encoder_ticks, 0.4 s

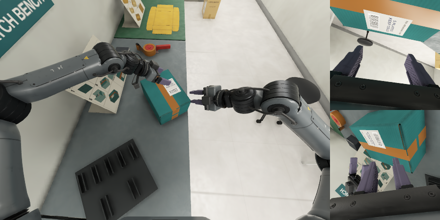R joints 58 59 -48 124 -61 -12 29, 509 -137 239, 48 58 -66, -72 -16 -67, 33. L joints 101 31 -105 86 -33 15 93, 636 4 237, 30 -67 -68, 90 43 -4, 87. Torso joints 446. Base. Head 0 64. Camera 222 0 688, 44 0 -90, 0 -100 0
2709,2715,1499,3462,1354,1914,2382,33,3195,2399,851,3030,1674,2218,3102,87,446,0,0,2048,2047,2778

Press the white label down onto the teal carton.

2609,2799,1593,3350,1474,2280,2403,94,3122,2530,915,3075,1818,2288,3040,94,446,0,0,2048,2047,2778
